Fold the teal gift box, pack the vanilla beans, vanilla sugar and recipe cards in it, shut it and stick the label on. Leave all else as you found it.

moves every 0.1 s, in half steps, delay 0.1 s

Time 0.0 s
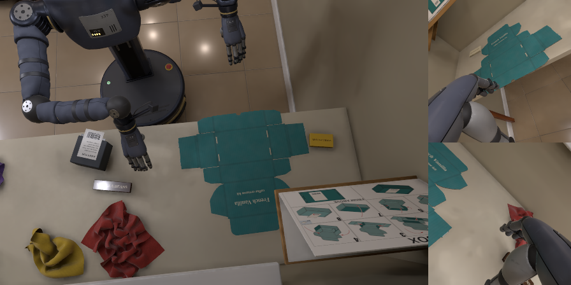C576 R444778313500600500528500404096t515488623i521606624m504606625r487607622l472604602e358751343 L519767410500600500472500596096t515512623i521394624m504394625r487393622l472396602e522773491

hold
R500494500 L500494500
R500482500e500482500 L500482500e500482500
R500466500e500466500 L500466500e499466501
R499454501e500454500 L499454501e500454500
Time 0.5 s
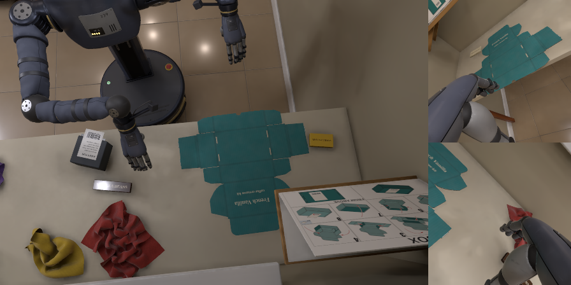C576 R444774313500600500528500404096t515488623i521606624m504606625r487607622l472604602e358747343 L519763410500600500472500596096t515512623i521394624m504394625r487393622l472396602e522769491

R499448501e500454500 L499448501e504452496
R499450499e500456500 L500450500e504454496
R500456500e500458500 L500454500e501456499
R500460500e500458500 L500458500e500458500
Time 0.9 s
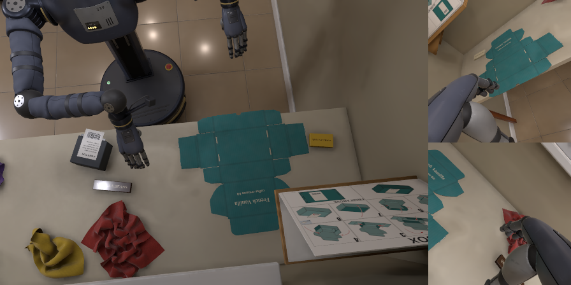C576 R444764313500600500528500404096t515488623i521606624m504606625r487607622l472604602e359738343 L519753410500600500472500596096t515512623i521394624m504394625r487393622l472396602e523759491

R500458500e500458500 L500460500e500458500
R499460499e500460500 L499462499e499462501
R500468500e497464500 L497468500e496464504
R500482500e497476500 L499482501e495478506
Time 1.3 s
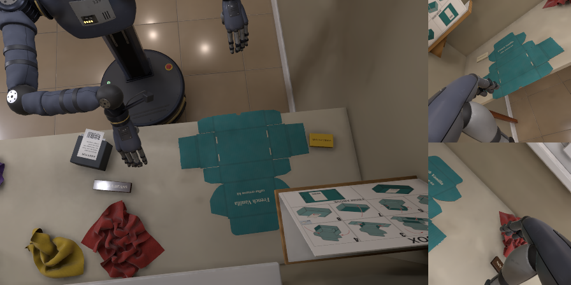C576 R444756313500600500528500404096t515488623i521606624m504606625r487607622l472604602e359729343 L519745410500600500472500596096t515512623i521394624m504394625r487393622l472396602e522750491

Le496492504
hold
hold
hold
hold
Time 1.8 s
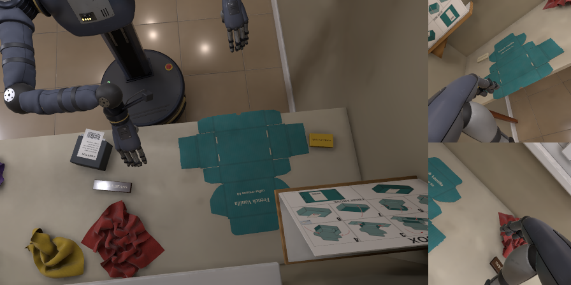C576 R444755313500600500528500404096t515488623i521606624m504606625r487607622l472604602e358728343 L519744410500600500472500596096t515512623i521394624m504394625r487393622l472396602e522749492

L500498500m500502500
Li498500500m500519499r500511501l500502501
Li496500500m500544485r500542494l502524507
Li495500500m501555462r502564467l506554496
Lm502542456r503551448l507561468
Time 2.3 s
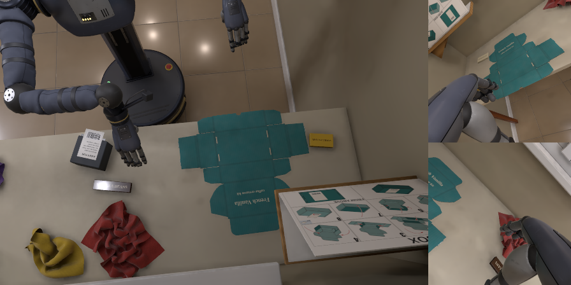C576 R444755313500600500528500404096t515488623i521606624m504606625r487607622l472604602e358728343 L519744410500600500472500596081t515512623i517394624m504438610r488437614l474423609e522749491

Li498500500m502518469r502524456l504538454
Lm501504487r501504479l502512463
Lm501501494l500500484
Lm500500495r500499495l501500494
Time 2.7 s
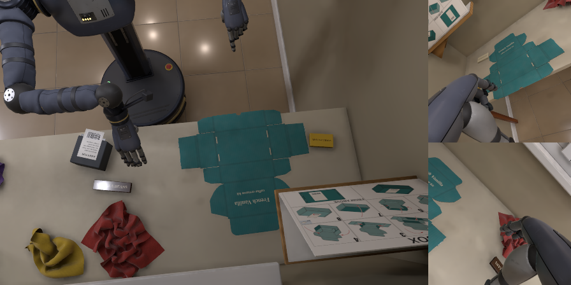C576 R444755313500600500528500404096t515488623i521606624m504606625r487607622l472604602e358728343 L519744410500600500472500596072t515512623i516395624m506456578r490461570l479462562e522749491

Rm500498500
Ri498500500m500481499r500489501l500498501 Lr500500498
Ri496500500m500456485r500458494l502476507 Lr500500499
Ri495500500m502445462r502437467l506446496
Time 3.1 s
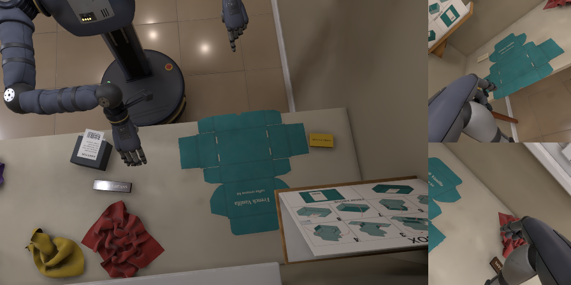C576 R444755313500600500528500404092t515488623i519606624m504584623r487591622l472598605e358728343 L519744410500600500472500596072t515512623i516394624m506456574r490460567l479461559e522749491

Rm502458456r503449447l507439468
Ri498500500m502482469r502476456l505461455
Rr501496479l501489465
Rm500499494l500501483
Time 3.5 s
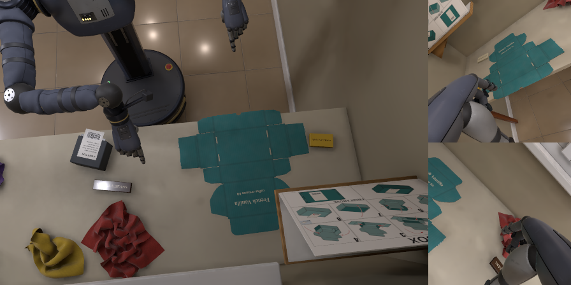C576 R444755313500600500528500404072t515488623i516605624m506544579r490539571l478538566e358728343 L519744410500600500472500596072t515512623i516394624m506456574r490460566l479461559e522749491

Rm500500495r500500498
R480504507500498500500r500501496l501500497 L493512502497506500500
R451512515499492499500 L482530505494518500500
R420520525497488497500r500500498 L468548509490530502500
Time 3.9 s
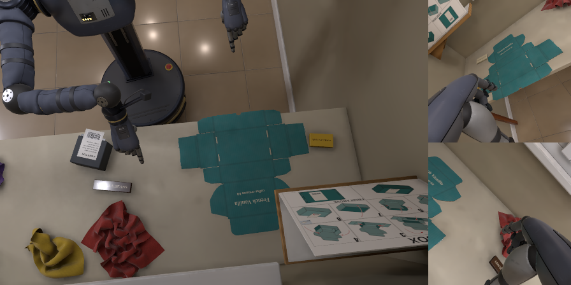C576 R439756314500600500531500405072t515488623i516605624m506544574r490540567l479539560e353730343 L518747410500600498477502597072t515512623i516394624m506456574r490460566l479461559e520753493

R395524532497484497500r500500499 L458562513487538502500
R383526536496482499500 L454572515487544502500
R380528539496482499500e362520526 L455576516487546502500
R381528538499482499500 L457576515486544503500
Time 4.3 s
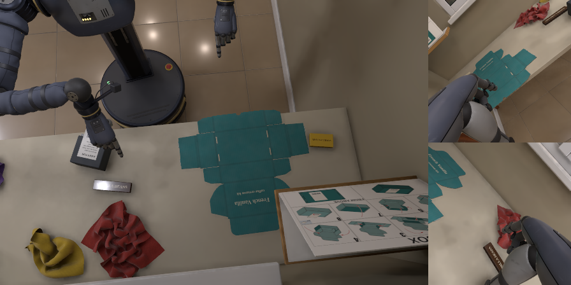C576 R416762321502600496542495409072t515488623i516605624m506544574r490540566l479539560e326736345 L508762413496599490508511599072t515512623i516394624m506456574r490460566l479461559e505769499

R381530538499482499500 L458574513485544502500
R381530538497482500500 L458574513486544501500
R380530536497482500500 L457574515487544502500
R394524533499484499500 L461566513487540502500
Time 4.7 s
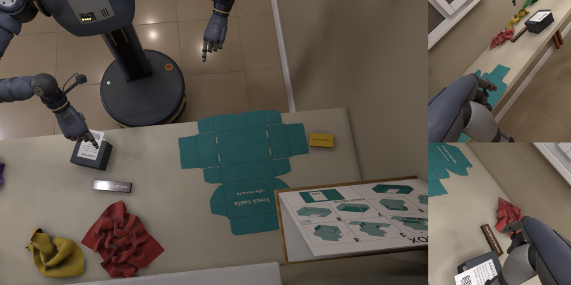C576 R390768329504600494553493416072t515488623i516605624m506544574r490540566l479539560e296738359 L499778415490598481539521590072t515512623i516394624m506456574r490460566l479461559e488780503

R415520528499486499500 L469554510490534502500
R446514518499490499500 L480536507494522500500
R478506507 L493516502497510500500
hold
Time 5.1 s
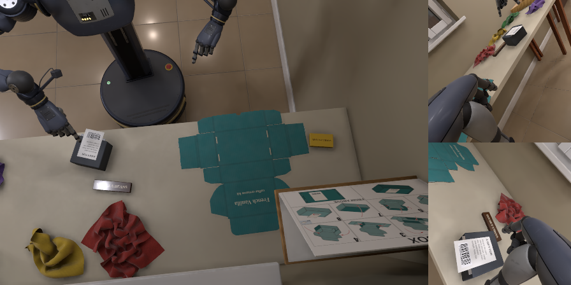C576 R378771333505600492559491420072t515488623i516605624m506544574r490540566l479539560e282735372 L494786416486597478554526580072t515512623i516394624m506456574r490460566l479461559e482782504

hold
hold
hold
hold
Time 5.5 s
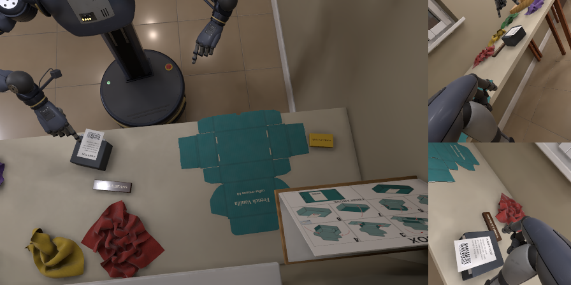C576 R378771333505600493559491420072t515488623i516605624m506544574r490540566l479539560e282735372 L494786416486597478554526580072t515512623i516394624m506456574r490460566l479461559e482782504

Re501514501
Re506532503
R500502500e507542504
Re513548504
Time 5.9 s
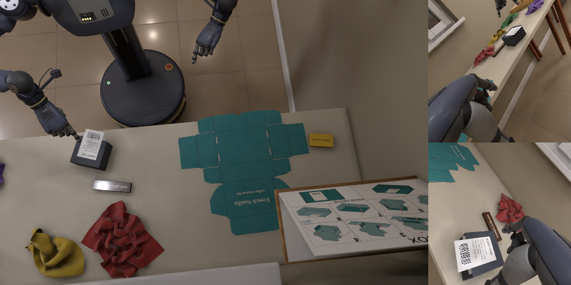C576 R378771333505600493559491420072t515488623i516605624m506544574r490540566l479539560e283740373 L494786416486597478554526580072t515512623i516394624m506456574r490460566l479461559e482782504

R500500500e516554504
Re520558505
Re524560506
Re529564507
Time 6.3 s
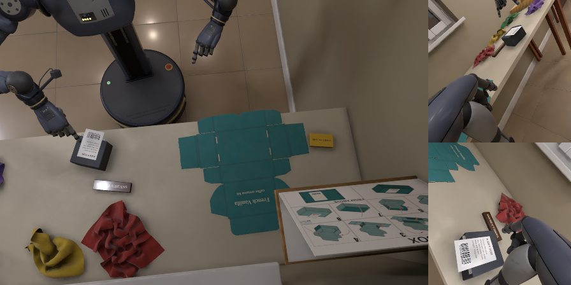C576 R378771333505600493559491420072t515488623i516605624m506544574r490540566l479539560e287752374 L494786416486597478554526580072t515512623i516394624m506456574r490460566l479461559e482782504

Re534566507
Re541570508
Re549570509
Re541554508
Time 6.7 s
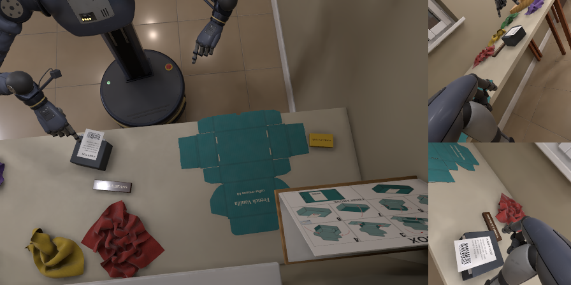C576 R378771333505600493559491420072t515488623i516605624m506544574r490540566l479539560e295767376 L494786416486597478554526580072t515512623i516394624m506456574r490460566l479461559e482782504

hold
hold
hold
B499500503
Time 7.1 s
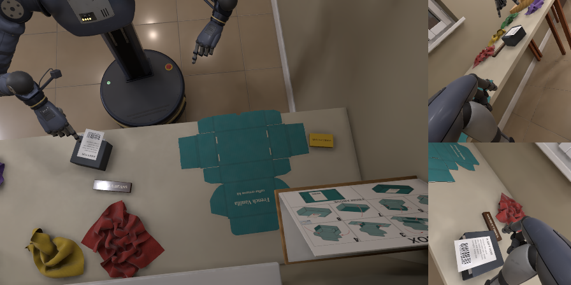C576 R378771333505600493559491420072t515488623i516605624m506544574r490540566l479539560e298770376 L494786416486597478554526580072t515512623i516394624m506456574r490460566l479461559e482782504

B498500511
B496500522
L502500504 B494500532
B491500541
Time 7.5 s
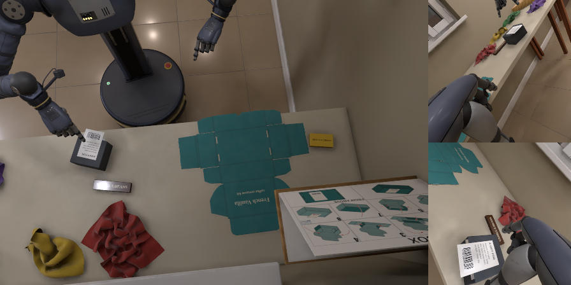C576 R384771333506600493564491423072t515488623i516605624m506544574r490540566l479539560e302770373 L496786423487597478549526583072t515512623i516394624m506456574r490460566l479461559e479782511

R501498501 B489500550
B488499558
R501500501 B487499565
L501500501500498500500 B486499570
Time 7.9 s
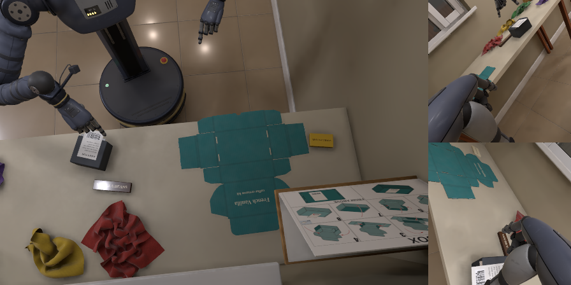C576 R404771339507600494575491435072t515488623i516605624m506544574r490540566l479539560e316770363 L498786446491597476534526590072t515512623i516394624m506456574r490460566l479461559e467782529

B485499575
L499500501 B484499579
B483499581
B483499582
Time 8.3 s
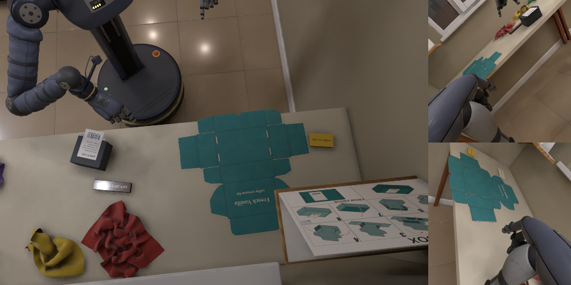C576 R428771350508600496588491454072t515488623i516605624m506544574r490540566l479539560e337770354 L495786477497597474512526596072t515512623i516394624m506456574r490460566l479461559e445782550

R500500500 B483499582
B483499580
B484499577
B485499573
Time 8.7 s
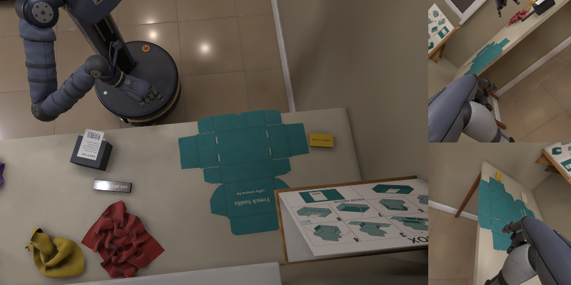C576 R449771368508600498597491476072t515488623i516605624m506544574r490540566l479539560e360770350 L485786507503597474489526596072t515512623i516394624m506456574r490460566l479461559e419782566

B486499567
B487499560
B489499553
B491499545
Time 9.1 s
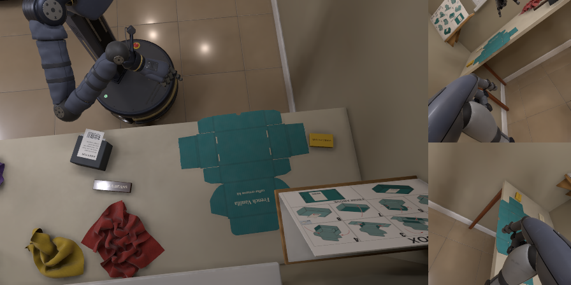C576 R463771385509600499599491494072t515488623i516605624m506544574r490540566l479539560e378770351 L472786528508597475472526592072t515512623i516394624m506456574r490460566l479461559e396782574

R499500499 L501500499 B493499535
R500500497 B495500525
R500500497 B497500515
R500500497 L501500496500502500500 B499500507
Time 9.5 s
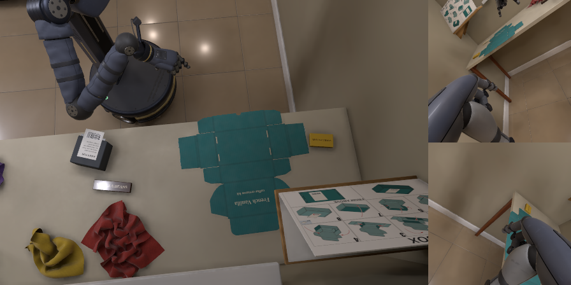C576 R468771393509600500600491503072t515488623i516605624m506544574r490540566l479539560e386770352 L466786536510597476464526590072t515512623i516394624m506456574r490460566l479461559e386782576

B504500501
B511500499
L503500500 B520500500
B527500500
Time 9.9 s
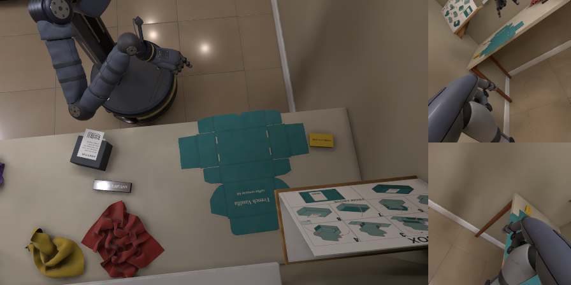C576 R471771392509600500600491503072t515488623i516605624m506544574r490540566l479539560e390770350 L469786535510596476465526590072t515512623i516394624m506456574r490460566l479461559e391782575

B535500500
B541500500
B548500501
B553500501
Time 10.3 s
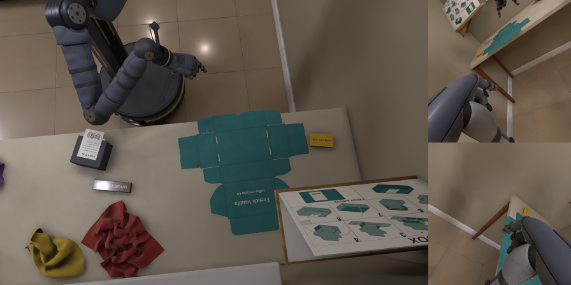C576 R488771386509600500600491503072t515488623i516605624m506544574r490540566l479539560e406770345 L486786529510596476465526590072t515512623i516394624m506456574r490460566l479461559e407782570

B559500500
B563500500
B567500500
B569500500
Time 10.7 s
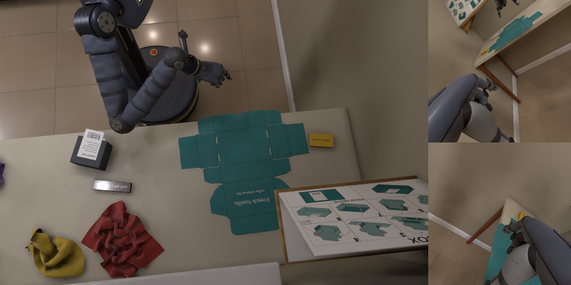C576 R513771378509600500600491503072t515488623i516605624m506544574r490540566l479539560e432770337 L511786521510596476465526590072t515512623i516394624m506456574r490460566l479461559e432782562

B571500500
B573500500
B573500500
B572500500
